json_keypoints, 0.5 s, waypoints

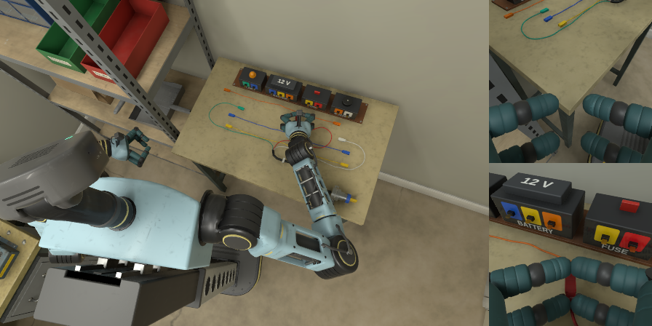R 495 -337 50, 85 8 -53, 9 -100 0, 0, tips 19 -6 108, 19 7 109, -19 8 109, -19 -8 109. L 319 164 92, 34 -74 -57, -91 -42 0, 17, tips 19 17 109, 19 -17 109, -19 -17 109, -19 17 109. Base. Camera 17 -329 983, 29 16 -94, 13 -98 -13
{"right": {"points": [393.7, -346.3, 113.1, 494.4, -326.9, 50.0, 496.3, -346.8, 50.0], "thumb": [18.6, -6.1, 108.4], "index": [18.6, 7.3, 108.7], "middle": [-18.6, 7.9, 109.3], "ring": [-18.6, -7.9, 109.2]}, "left": {"points": [277.2, 253.4, 161.3, 301.8, 156.5, 92.3, 335.4, 172.1, 92.3], "thumb": [18.6, 16.7, 108.7], "index": [18.6, -16.6, 108.8], "middle": [-18.6, -16.6, 108.8], "ring": [-18.6, 16.6, 108.8]}, "base": [0.0, 0.0, 0.000]}

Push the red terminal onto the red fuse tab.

{"right": {"points": [406.6, -369.9, 109.5, 507.9, -386.0, 46.4, 502.7, -405.7, 46.3], "thumb": [18.6, -5.6, 108.0], "index": [18.6, 5.3, 106.7], "middle": [-18.6, 6.0, 107.8], "ring": [-18.6, -6.0, 107.8]}, "left": {"points": [277.4, 253.4, 161.2, 301.9, 156.5, 92.3, 335.7, 172.2, 92.3], "thumb": [18.6, 16.8, 108.8], "index": [18.6, -16.8, 108.9], "middle": [-18.6, -16.8, 108.9], "ring": [-18.6, 16.8, 108.9]}, "base": [-0.1, -0.2, 0.000]}
